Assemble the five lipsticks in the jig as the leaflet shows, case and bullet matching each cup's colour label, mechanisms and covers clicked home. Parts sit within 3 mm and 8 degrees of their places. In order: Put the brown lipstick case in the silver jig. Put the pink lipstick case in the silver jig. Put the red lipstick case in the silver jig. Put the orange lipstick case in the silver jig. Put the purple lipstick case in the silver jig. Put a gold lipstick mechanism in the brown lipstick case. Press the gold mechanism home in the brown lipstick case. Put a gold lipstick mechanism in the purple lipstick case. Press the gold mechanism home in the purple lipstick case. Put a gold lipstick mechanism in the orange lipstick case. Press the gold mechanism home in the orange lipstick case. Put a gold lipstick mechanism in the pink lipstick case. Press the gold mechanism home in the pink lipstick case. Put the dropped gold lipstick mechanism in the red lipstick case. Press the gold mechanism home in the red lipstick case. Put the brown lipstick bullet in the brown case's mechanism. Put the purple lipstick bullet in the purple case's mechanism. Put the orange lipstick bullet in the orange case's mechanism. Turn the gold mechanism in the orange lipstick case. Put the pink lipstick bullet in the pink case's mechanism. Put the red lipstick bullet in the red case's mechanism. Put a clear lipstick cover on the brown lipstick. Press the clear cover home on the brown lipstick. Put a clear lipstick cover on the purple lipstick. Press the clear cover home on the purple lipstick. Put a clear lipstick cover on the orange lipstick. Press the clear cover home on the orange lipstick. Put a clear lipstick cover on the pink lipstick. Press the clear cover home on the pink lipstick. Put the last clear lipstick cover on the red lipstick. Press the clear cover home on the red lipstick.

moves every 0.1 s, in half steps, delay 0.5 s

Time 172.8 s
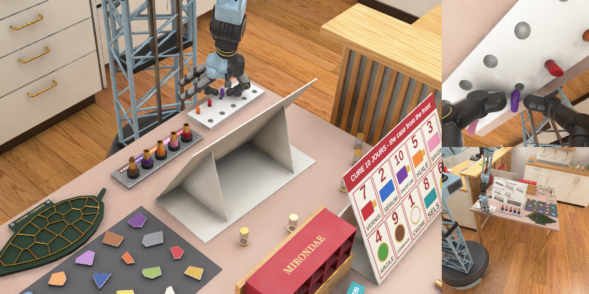C543 R515786606495598517400496496021t500476657i530623658m500521660r470625657e518604575

Rt500505500m500495500
Rm500495500
Rt500503500m500495500
Rt500503500m500495500
Rt500503500m500495500
Rt500504500m500495500
Rt500499500i500501499m500499499
Rt500501499i500499501m500496497r500496504
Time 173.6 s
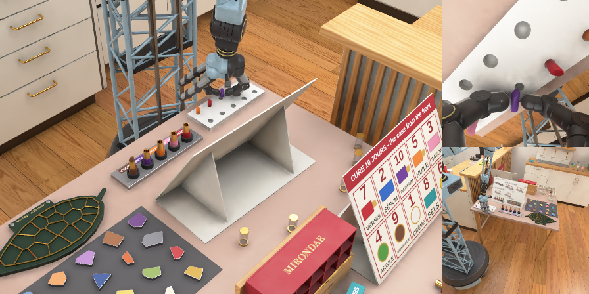C543 R515786606495598517400496496013t500481657i530623658m500517660r470625657e518604575

Ri500495504r500493506
Rt500503499i500494505m500495498r500493506
Rt500503499i500494505r500492506
Ri500493505r500492506
Ri500495504r500492506
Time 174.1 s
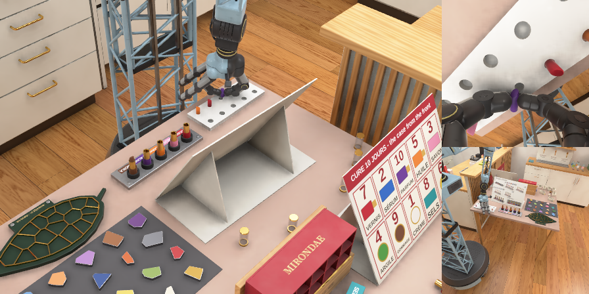C543 R515786606495598517400496496006t500483658i530623658m500513661r470625657e518604575

R500498502r500493505
R500482502i500497502
R498462500i500499500r500498501
R492452488494494501500t500504498m500495498r500498501
R484456478488484499500i500496503r500496502
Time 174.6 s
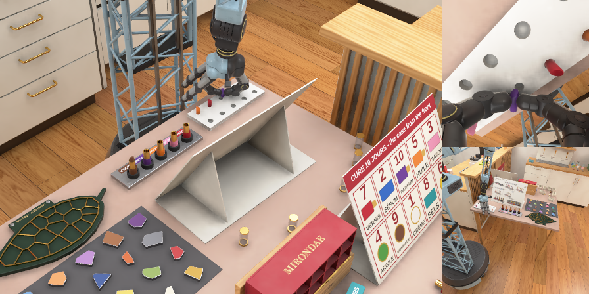C543 R515786606495598517400495496005t500483658i530615665m500511659r470615665e518604575

R469462454476468497500i500492505r500494503
R451466434464454494500m500494497r500494503
R447470427459450489500i500497502r500493503
R450474429462454485500i500497502r500494503
R455478435465458484500r500494503
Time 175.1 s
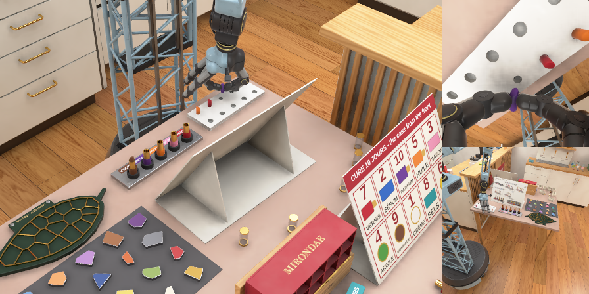C543 R514780605495599516400495495004t500483658i530611668m500511660r470607670e518597578

R460480442467462482500i500499500
R462482448471466481500e362512492
R462484450474466480500i500500499
R464488451476468480500i500497501e363516506
R465490453478470479500i500495502e383516511
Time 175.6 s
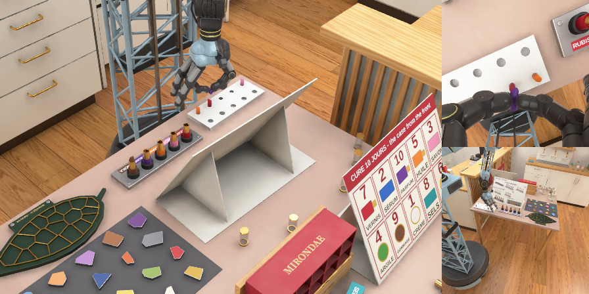C543 R504772590501599487408496461004t500483658i530604672m500511660r470598674e496590576

R469490456481472477500i500494503e382516516
R471490457481472477500e365520525
R468492458482474478500e357526534
R470494460486476478500e360528540
R473494463488478479500
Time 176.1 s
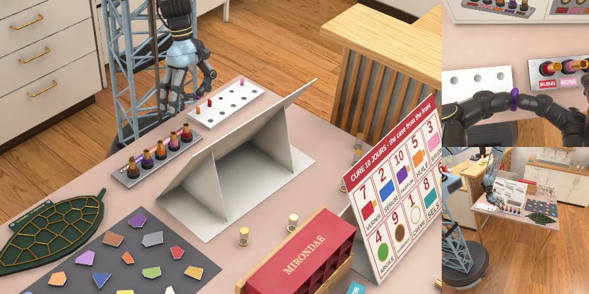C543 R495767575523592467424496435004t500483658i530601673m500511660r470595676e463591575

R475496466490478481500
R473496465490478481500e398536543
R475496464490478481500e430534529
R475498464490478479500e460532512
R476502462492478480500e489532493
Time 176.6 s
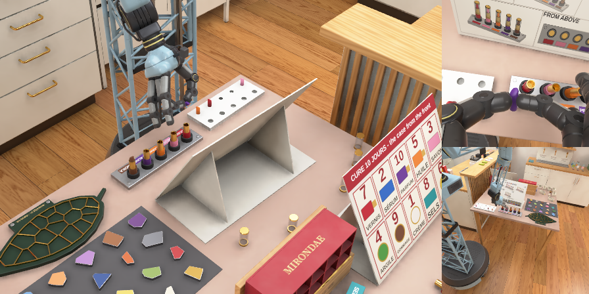C543 R488764564547580462441497420004t500483658i530596676m500511660r470595676e433596581

R476500462493478478500e511532480
R475500464495478478500e518536473
R476500462495476478500
R471502455493472476500m500495498
R467504447494468470500r500501499
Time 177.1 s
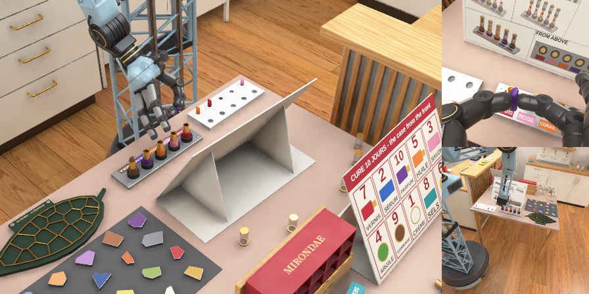C543 R482763555565568466457497410004t500483658i530595676m500511660r470595676e413603589

R464506443497466467500m500494497
R467508445499468469500t500504498
R470508450500472471500r500499500e497608485
R473508455500474473500
R475510457500476473500
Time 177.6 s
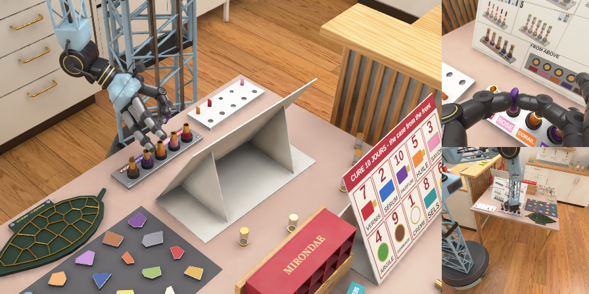C543 R476762545583552479477498403004t500483658i530595676m500511660r470595676e415613583

R479514458501478476500
R482518461503480478500
R489514475501486486500
hold
Rm500495497r500501500
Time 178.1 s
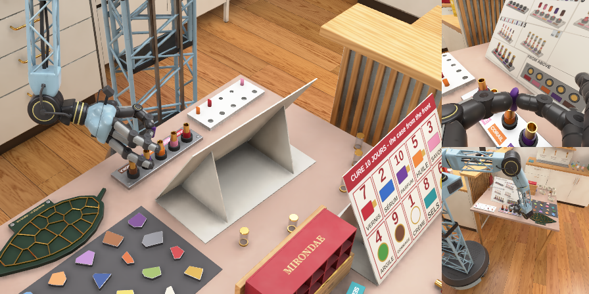C543 R468763533596529504504500400004t500484658i530595676m500511660r470594676e416639578

R502500500500502498500t500502499i500503498m500497499r500504499
Ri500508496r500509496
Ri500510495r500510495
Ri500510495m500497498r500509495
R500504502i500507496r500507496
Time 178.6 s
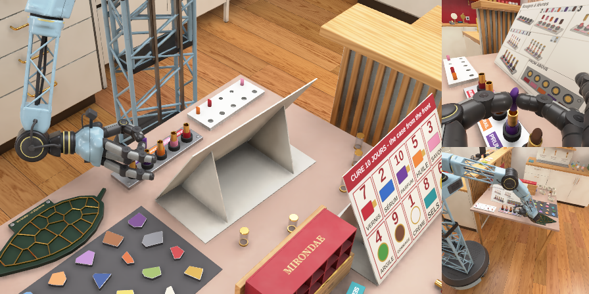C543 R463766526597515520520500402004t500484658i530595676m500511660r470594676e420662577

R500510502
R500516502
R500518500i500502499r500502499
R500522500
R502524500e499526506
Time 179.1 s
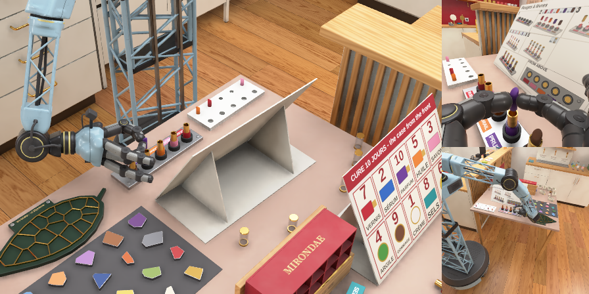C543 R464766526597514519519500402004t500484658i530605671m500511661r470605671e420662577

R502520500
Ri500501499
hold
hold
R500498500i500499500m500498499
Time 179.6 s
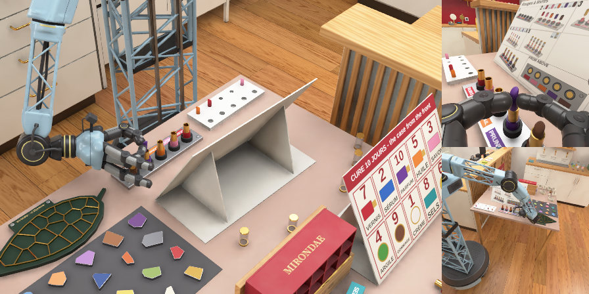C543 R463770526597514519519500402004t500484658i530610668m500511660r470610668e421667577

R498498500500498500500t500501500i500499501m500499500
Rt500499500m500501500
R500498500500500500500
R502498500500502500500t500498500m500502500
Rt500496500i500506495m500506500r500506495
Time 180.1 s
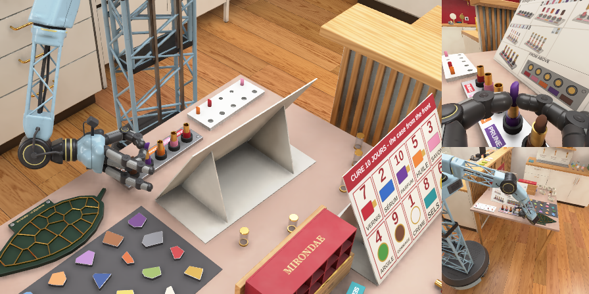C543 R464772526597514519519500402004t500483658i530611668m500511660r470610668e420669578

Rt500493500i500510492m500509500r500510492
Rt500495500i500511491m500507500r500512491
Ri500509493r500508494
R500498500t500501500m500499500r500505496
R500490500t500502500r500503498
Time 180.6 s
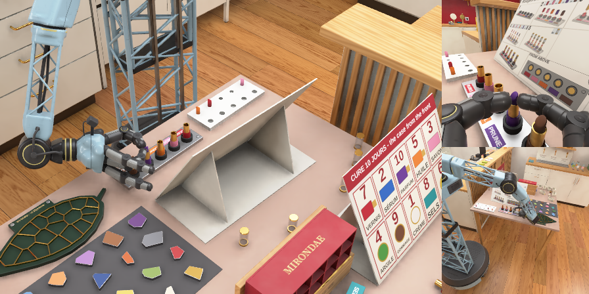C543 R464772526597514519519500402007t500482658i530610668m500513660r470610668e420669578

R500478502i500501499
R500458502
R500440502e489436495
R500428500e488424497
R500428500e490428500
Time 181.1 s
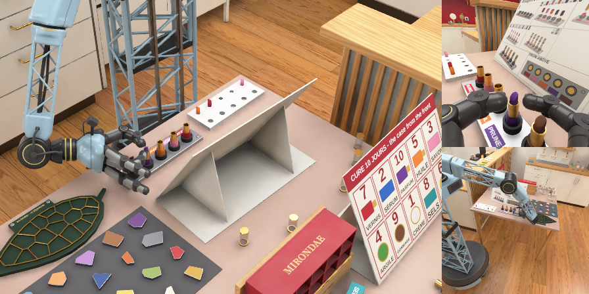C543 R464772526597514519519500402018t500478658i530624658m500519660r470623658e420669578

R500452500e496454499
R500480500
hold
hold
Rm500501500
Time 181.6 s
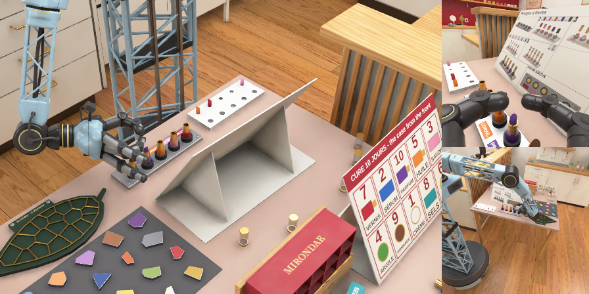C543 R463759526597515519519500402016t500479658i530624657m500518660r470625657e418656577

Rt500492508m500509507
Rt500471519m500531518
Rt500444520m500549519
Rt500439510m500556510
Rt500457501
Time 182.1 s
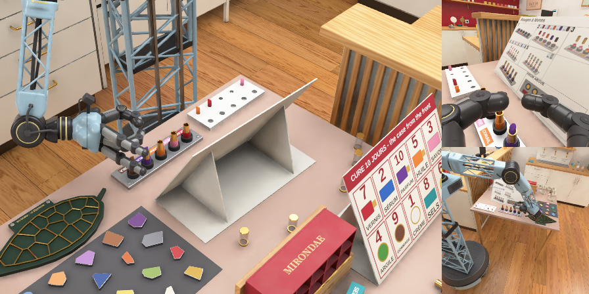C543 R463755526597515519519500402016t500479658i530624657m500518660r470625657e418650577

Rt500478497m500525497
Rt500489497
Rt500494498
R500498500500498502500t500499499m500498500
R500492498497490505500t500504499m500494500
